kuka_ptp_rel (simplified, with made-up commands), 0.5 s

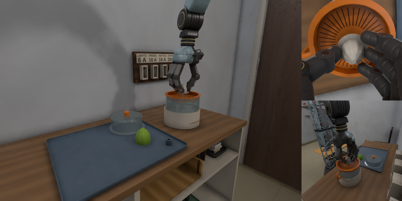R joints 55 76 20 77 -30 33 -92, 631 -493 975, 4 5 -100, 36 93 6, 34, tips 0 -27 175, 30 22 177, 0 30 179, -30 22 177. Torso joints 892. Camera 192 85 1100, 73 -63 -25, -66 -75 -1

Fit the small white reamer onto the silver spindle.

PTP_REL {A1 -0.20, A2 1.26, A3 -0.21, A4 -0.97, A5 -0.11, A6 -0.35, A7 -0.10}
GRIP(19.5)
